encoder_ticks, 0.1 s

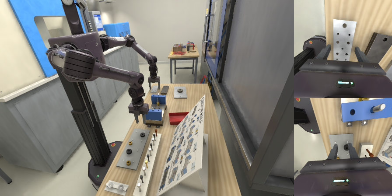R joints 94 41 -122 106 -61 -5 66, 428 -188 89, 0 0 -100, 100 -6 0, 34. L joints 83 66 -122 86 -51 -1 19, 425 428 17, 0 0 -100, 100 -3 0, 80. Torso joints 857. Base. Camera 644 -829 624, -21 85 -49, 98 18 -10
3120,2514,658,3252,1355,1995,2802,34,2990,2798,664,3031,1463,2038,2268,80,857,0,0,2048

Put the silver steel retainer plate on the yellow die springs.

3120,2514,658,3253,1355,1995,2802,35,2985,2797,664,3027,1468,2038,2267,80,857,0,0,2048
